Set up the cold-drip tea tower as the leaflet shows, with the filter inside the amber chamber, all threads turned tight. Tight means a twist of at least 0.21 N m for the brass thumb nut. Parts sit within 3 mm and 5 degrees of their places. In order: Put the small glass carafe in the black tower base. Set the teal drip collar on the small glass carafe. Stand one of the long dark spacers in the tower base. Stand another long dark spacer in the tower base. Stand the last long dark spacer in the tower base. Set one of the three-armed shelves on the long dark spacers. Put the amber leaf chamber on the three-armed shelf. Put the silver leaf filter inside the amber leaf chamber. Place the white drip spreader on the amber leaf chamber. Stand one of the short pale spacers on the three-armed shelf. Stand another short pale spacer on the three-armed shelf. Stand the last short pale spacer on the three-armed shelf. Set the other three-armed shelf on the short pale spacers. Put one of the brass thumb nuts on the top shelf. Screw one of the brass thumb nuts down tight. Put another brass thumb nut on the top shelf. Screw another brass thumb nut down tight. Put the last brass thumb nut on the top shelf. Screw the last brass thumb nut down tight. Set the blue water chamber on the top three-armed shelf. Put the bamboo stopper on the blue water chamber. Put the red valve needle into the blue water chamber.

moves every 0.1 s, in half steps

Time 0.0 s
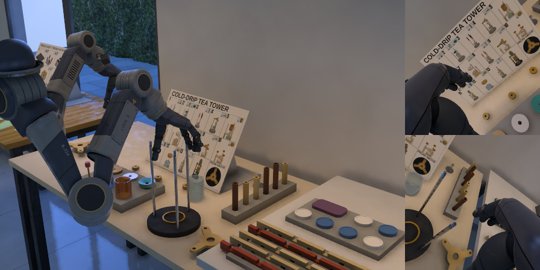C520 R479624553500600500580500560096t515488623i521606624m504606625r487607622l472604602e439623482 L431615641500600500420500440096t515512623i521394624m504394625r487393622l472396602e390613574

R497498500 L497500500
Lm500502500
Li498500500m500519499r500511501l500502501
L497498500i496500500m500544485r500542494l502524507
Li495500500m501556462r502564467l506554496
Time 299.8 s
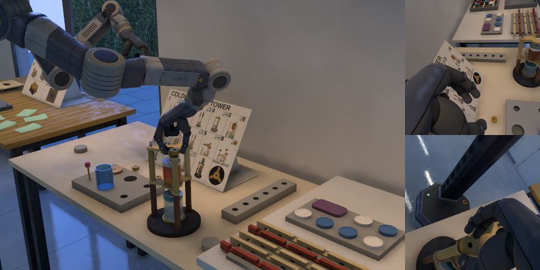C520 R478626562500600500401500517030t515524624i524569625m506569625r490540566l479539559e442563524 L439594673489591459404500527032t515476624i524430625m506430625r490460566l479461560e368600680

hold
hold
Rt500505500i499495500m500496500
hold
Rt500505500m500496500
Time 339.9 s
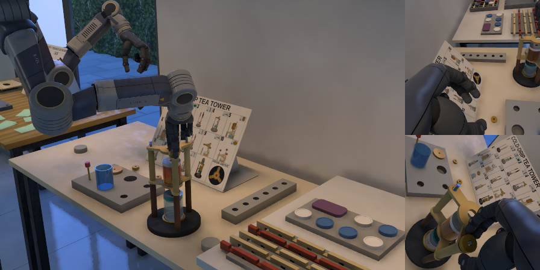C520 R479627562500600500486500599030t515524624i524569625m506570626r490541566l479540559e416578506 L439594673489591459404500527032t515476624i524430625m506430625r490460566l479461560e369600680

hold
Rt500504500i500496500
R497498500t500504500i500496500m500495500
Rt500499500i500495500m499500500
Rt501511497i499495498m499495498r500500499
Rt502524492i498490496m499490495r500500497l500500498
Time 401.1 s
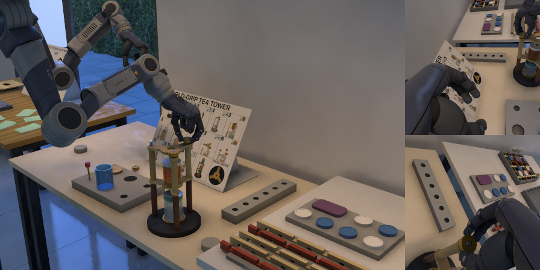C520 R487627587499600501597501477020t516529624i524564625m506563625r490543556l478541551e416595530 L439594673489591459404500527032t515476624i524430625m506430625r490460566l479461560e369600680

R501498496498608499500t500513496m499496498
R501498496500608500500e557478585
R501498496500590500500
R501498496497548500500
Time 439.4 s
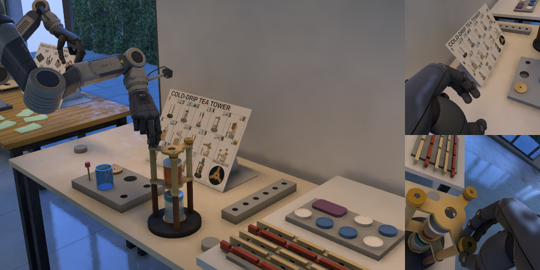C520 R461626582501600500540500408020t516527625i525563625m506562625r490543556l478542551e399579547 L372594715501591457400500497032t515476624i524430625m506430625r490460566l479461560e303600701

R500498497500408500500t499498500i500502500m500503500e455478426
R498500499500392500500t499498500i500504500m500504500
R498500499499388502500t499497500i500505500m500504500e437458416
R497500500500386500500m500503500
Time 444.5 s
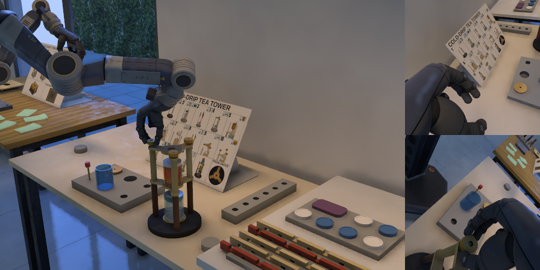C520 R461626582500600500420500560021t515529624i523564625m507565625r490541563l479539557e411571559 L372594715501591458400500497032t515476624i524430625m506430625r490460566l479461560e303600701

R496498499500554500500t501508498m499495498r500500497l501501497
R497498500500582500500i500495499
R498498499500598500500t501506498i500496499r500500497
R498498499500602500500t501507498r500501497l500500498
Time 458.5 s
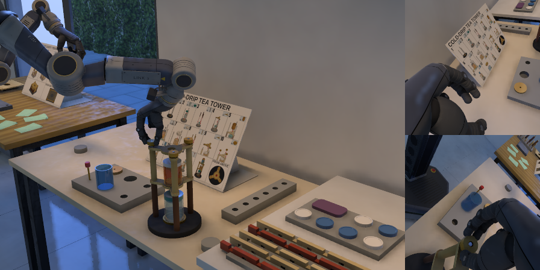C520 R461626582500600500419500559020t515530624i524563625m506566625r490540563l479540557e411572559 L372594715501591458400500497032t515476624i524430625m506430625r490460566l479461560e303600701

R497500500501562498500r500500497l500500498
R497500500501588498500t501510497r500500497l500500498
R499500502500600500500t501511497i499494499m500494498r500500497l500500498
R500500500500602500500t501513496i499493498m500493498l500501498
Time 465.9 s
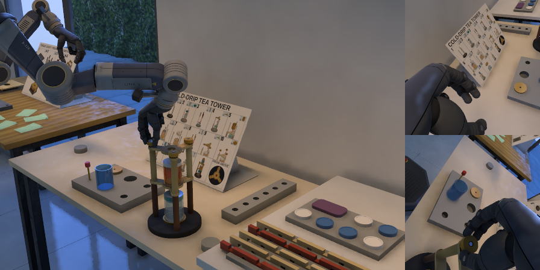C520 R461627582500600499445501583019t516529624i524562625m506566625r490540561l479540555e404578554 L372594715501591458400500497032t515476624i524430625m506430625r490460566l479461560e303600701

R500498500500604500500t500513496i498492498m500493498r500500497l500501498
R500498500501602498500r500501497l500501498
R500498500501602498500l500501498
R503498500501602498500
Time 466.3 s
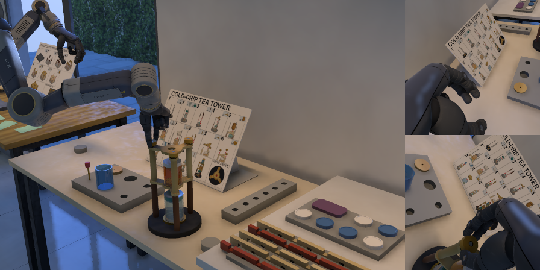C520 R461627582500600500519500598019t516530624i524562626m506566625r491541557l479541552e386593552 L372594715501591458400500497032t515476624i524430625m506430625r490460566l479461560e303600701

R503498500500602500500r499501499l500501499
R502498497498602499500e429548541
R502498497498602499500
R501498496498602499500m500494498r500502499
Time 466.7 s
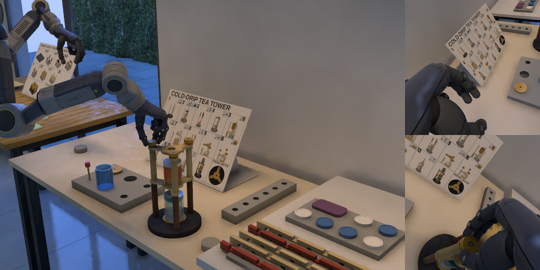C520 R461627583499600500582501558019t516529624i524562626m506565625r490542556l478542551e371603561 L372594715501590457400500497032t515476624i524430625m506430625r490460566l479461560e303600701

R502498494498602499500
R502498494498602499500
R500498493498602499500
R500498493498602499500e523496512
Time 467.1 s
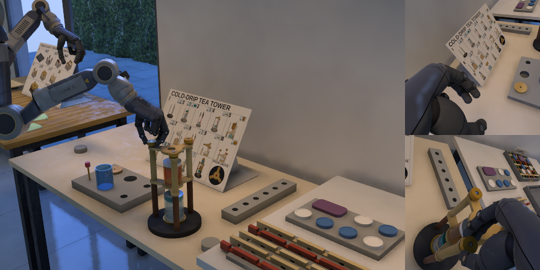C520 R461627583499600501599501485019t516529624i524562626m506565625r490543556l478542551e366607571 L372594715501591457400500497032t515476624i524430625m506430625r490460566l479461560e303600701

R499498494498602499500
R499498492499604502500
R497498493499604502500
R497498493499602502500
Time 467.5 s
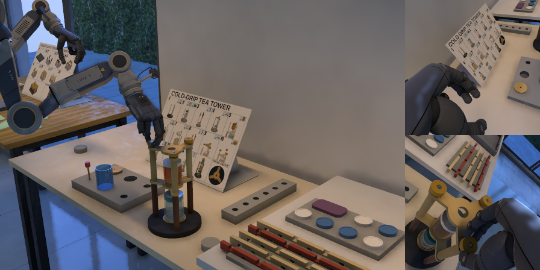C520 R462627582500600501561500421019t516528624i524561625m506564625r490543556l478542551e377604573 L372594715501591458400500497032t515476624i524430625m506430625r490460566l479461560e303600701

R496498495499600502500t498514496m500496498
R495496497499568502500e559470520
R495496497499528502500
Rt501515496i499495498
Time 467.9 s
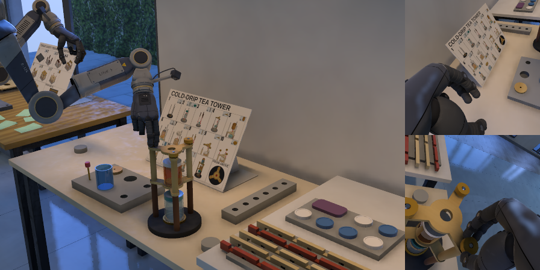C520 R462627582501600500516500401019t513528624i523560625m506564625r490543556l478542551e388599577 L372594715501591458400500497032t515476624i524430625m506430625r490460566l479461560e303600701

hold
R496498499500500500500
hold
hold
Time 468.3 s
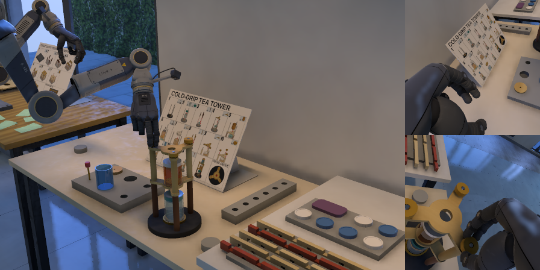C520 R462627582502600500515500401019t514528624i524560625m506565625r490543556l478542551e388599577 L372594715501591458400500497032t515476624i524430625m506430625r490460566l479461560e303600701

R497498498
R498498499500500500500
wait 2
Rt503515496
hold
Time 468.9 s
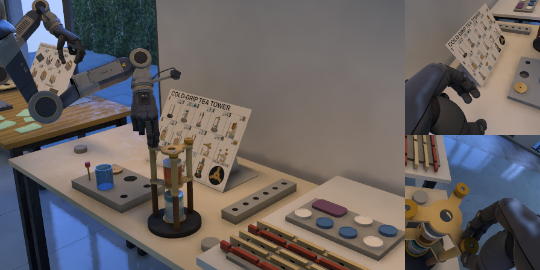C520 R462627582503600500515499401019t513528624i523560625m506565625r490543556l478542551e388599577 L372594715501591458400500497032t515476624i524430625m506430625r490460566l479461560e303600701

R497498498500496503500t502508498i500497499m500497499
R493498495499490504500t500501500i500499500m500499500
R493498495499470504500t500499500i500501500m500501500
R495498497499434504500t499498500i500503500m500503500
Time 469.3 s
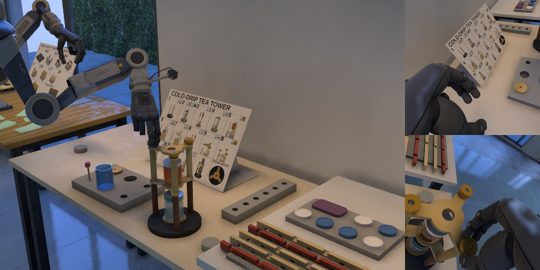C520 R462627582501600500531500405022t514525625i524561625m506565625r490543556l478542551e386600576 L372594715501591457400500497032t515476624i524430625m506430625r490460566l479461560e303600701

R495500497499406504500t499497499i500504500m500505500
R494500498499394502500i500504500m500503500
R494500501500392500500
R496500502499394502500t499500500e442514485
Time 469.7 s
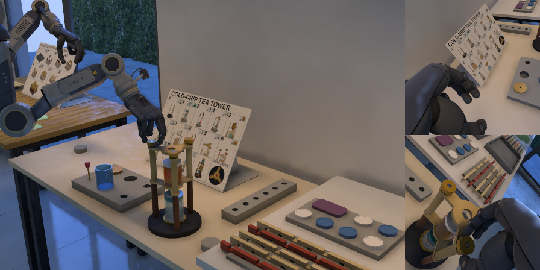C520 R461627582500600500588500453029t513523624i524565625m506569625r490543556l478542551e370606572 L372594715501591458400500497032t515476624i524430625m506430625r490460566l479461560e303600701

R498502503499394502500t500501500i500504500r500499502l500500502
R498502503500392500500t501501500m500501500r500497503l500500503
R499500502501394498500r500499505l500499504
R497498500501394498500i500502500r500497505l501497506e525482451
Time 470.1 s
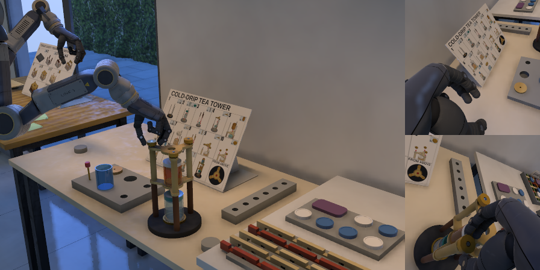C520 R462627582500600499596500529030t514523624i524569625m506570625r490541560l478541554e366606568 L372594715501590457400500497032t515476624i524430625m506430625r490460566l479461560e303600701

R496500502500392500500r500499506l501497504
R496500499502394501500l501499503
R496500502502394501500r500501503l500500502
R496498502502392501500r500500502
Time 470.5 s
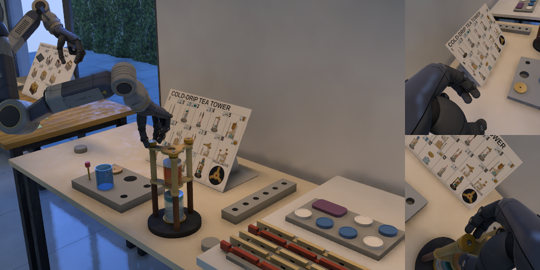C520 R461627582500600499547501588031t514524624i524570625m506570625r490540565l479539559e377599556 L372594715501591458400500497032t515476624i524430625m506430625r490460566l479461560e303600701

R496498502502392501500
R496496502503394500500r500500501
R494496501502396501500
R496498499500396500500
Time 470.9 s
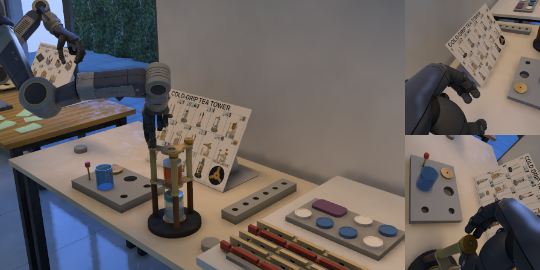C520 R461627582500600499469501595031t514524624i524570625m506570625r490540566l478539559e396585551 L372594715501591458400500497032t515476624i524430625m506430625r490460566l479461560e303600701

R497498500500396500500
R497496500500396500500
R497496500500416500500
R497496500500458500500
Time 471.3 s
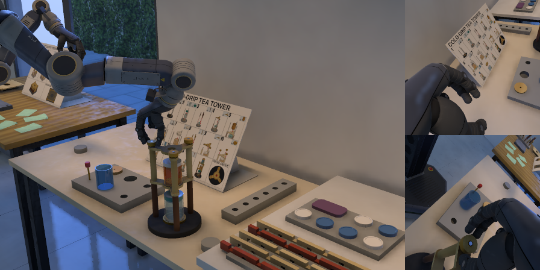C520 R461627582500600500417500556031t514524624i524570625m506570625r490540566l478539559e411571559 L372594715501591458400500497032t515476624i524430625m506430625r490460566l479461560e303600701

hold
R495498497
hold
Rt501503500i500496500m500496500
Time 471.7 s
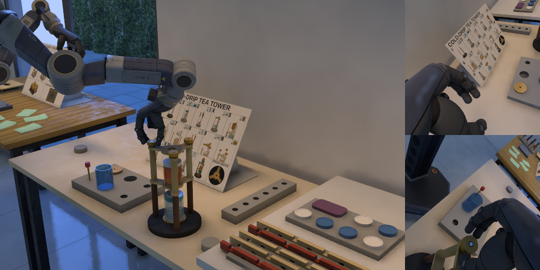C520 R461627582500600500416500555031t514524624i524569625m506570625r490540566l478539559e412571560 L372594715501591458400500497032t515476624i524430625m506430625r490460566l479461560e303600701

hold
Ri500496500m500496500
Rt500503501i500496500m500501500
Ri500496500m500501500
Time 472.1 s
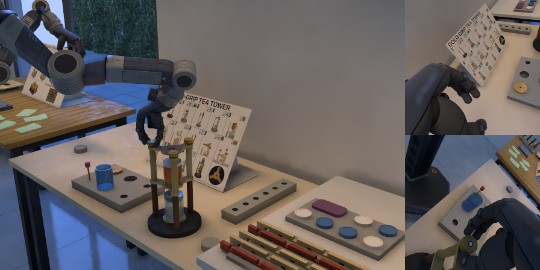C520 R461627582500600500416500555024t515527624i524565625m506567625r490540566l478539559e412571560 L372594715501591458400500497032t515476624i524430625m506430625r490460566l479461560e303600701

Rt500503500i500496500
Rt500505500i500501500
Rt500503499i500499499m500499499
Rt501507498i499496499m500497499r500500498l501500499
Rt501506498r500500497l501500497
R496498502500506500500m500497499e499496494
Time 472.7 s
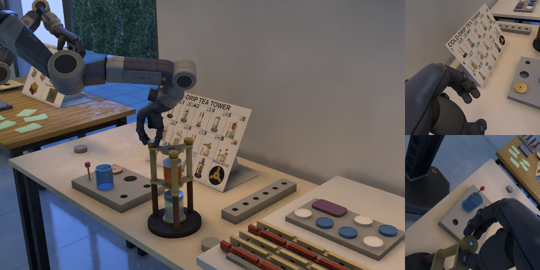C520 R461627582500600500416500555021t515530624i524564625m506567625r490540565l479539558e412571560 L372594715501591458400500497032t515476624i524430625m506430625r490460566l479461560e303600701

R496498502500520500500t501507498i499495499m500496499r500500497
R497498500500546500500t501510498r500500497l500500498
R497500500501574498500l501500498
R497500500501594498500t501509498r500500497l501501498
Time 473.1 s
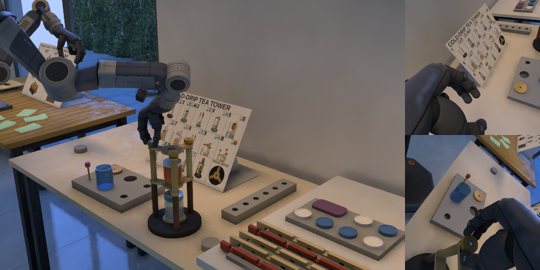C520 R461627582500600500439500579020t515530624i524563626m506567625r490540561l479539555e406576554 L372594715501591458400500497032t515476624i524430625m506430625r490460566l479461560e303600701

R497498500501602498500t501509498i499494498m500496499r500500497l500501498
R499500502500602500500t501511497m500495498l500500498e416568484
R500500500500602500500t501508498i499495498m500496499r500501497l500500498
R500498500500602500500t501510497i499494498l500501498
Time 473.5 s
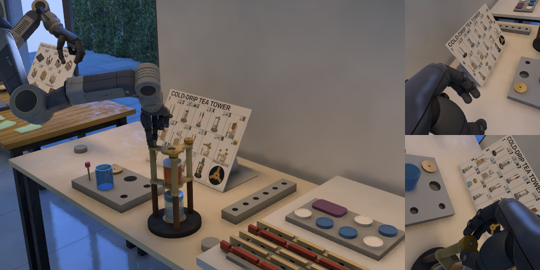C520 R461627582500600500511500599020t515530624i524563625m507567625r491540558l479540553e388591551 L372594715501591458400500497032t515476624i524430625m506430625r490460566l479461560e303600701

R501498498500602500500t501511497i499493498m499495499
R501500498501602498500t501513496m499494498r499501499
R501498498500602497500i498492498l500501499
R501498498498602499500r499502499
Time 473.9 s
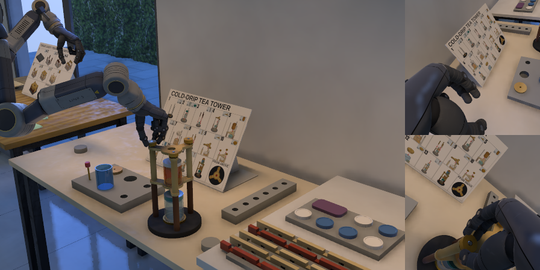C520 R461627582500600500577500563019t516530624i525564625m506566625r490541557l478541551e371603560 L372594715501591458400500497032t515476624i524430625m506430625r490460566l479461560e303600701

R502500497500600500500
R502500497500600500500e476514537
R501498496497602500500
R501498496497602500500
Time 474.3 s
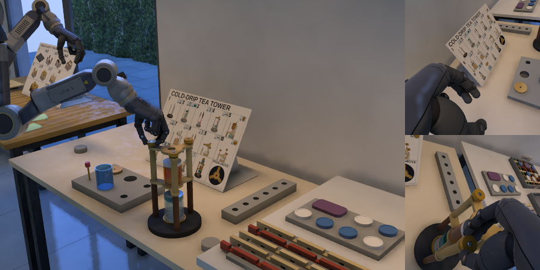C520 R461627583500600500600500493019t516530624i524563625m506565625r490543556l478542551e365607569 L372594715501591457400500497032t515476624i524430625m506430625r490460566l479461560e303600701

R502500494500602500500
R500498493500602500500
R499498494497602500500t499514496m501497499e577476506
R499500494499604502500
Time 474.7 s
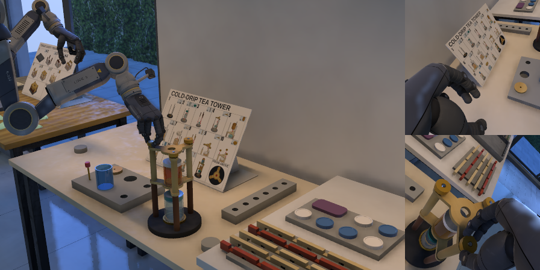C520 R461627583501600501567500426019t516529624i524562625m506565624r490543556l478542551e375604572 L372594715501591457400500497032t515476624i524430625m506430625r490460566l479461560e303600701

R499498492499604502500
R497498493499584502500
R496498495498544503500i499495498m500498499
hold
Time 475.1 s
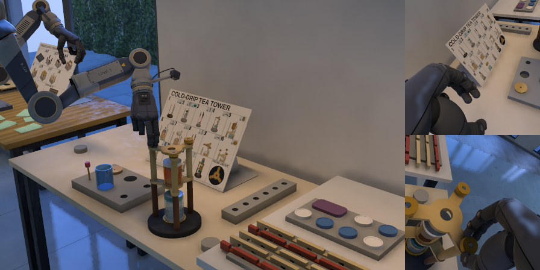C520 R462627582501600500516500401020t513528624i524561625m506565625r490543556l478542551e388599577 L372594715501591457400500497032t515476624i524430625m506430625r490460566l479461560e303600701

hold
hold
R497498498500500500500
Rt503515496m500497499
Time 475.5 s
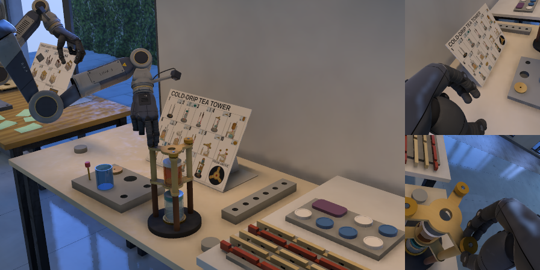C520 R462627582501600500515500401020t513529624i524562625m506565625r490543556l478542551e388599577 L372594715501591457400500497032t515476624i524430625m506430625r490460566l479461560e303600701

hold
hold
R498498499500500500500
hold
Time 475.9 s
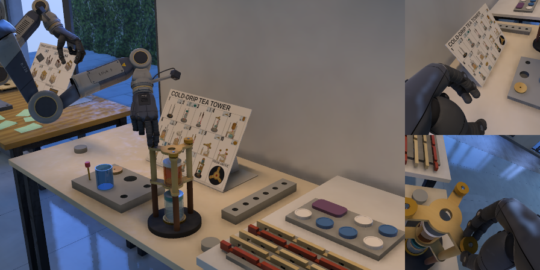C520 R462627582502600500515500401020t514529624i524562625m506565625r490543556l478542551e388599577 L372594715501591457400500497032t515476624i524430625m506430625r490460566l479461560e303600701

hold
hold
R496498495500494503500t503511497i499496499m500497499
R495498494499482504500t501504500i500499500m500499500
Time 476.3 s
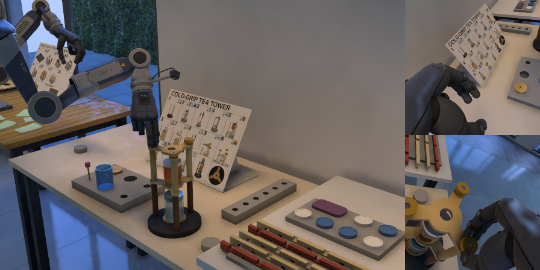C520 R462627582502600500518500402020t514528624i524562625m506565625r490543556l478542551e388599577 L372594715501591457400500497032t515476624i524430625m506430625r490460566l479461560e303600701

R496500492499446504500t500499500i500501500m500501500
R496500495499412504500t499498500i500502500m500503500
R495500497499396502500t498498499i500504500m500505500
R496500499499392502500t498499499i500504500m500503500
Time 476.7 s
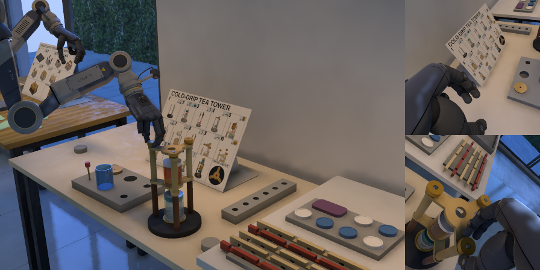C520 R461627582500600500573500432028t514524625i524564625m506569625r490543556l478542551e376604573 L372594715501591458400500497032t515476624i524430625m506430625r490460566l479461560e303600701

R497500500499390502500m500501500e434516485
R499502502500390500500
R498502503500390500500i500502500
R496500502500392500500i500502500r500498502l500499501
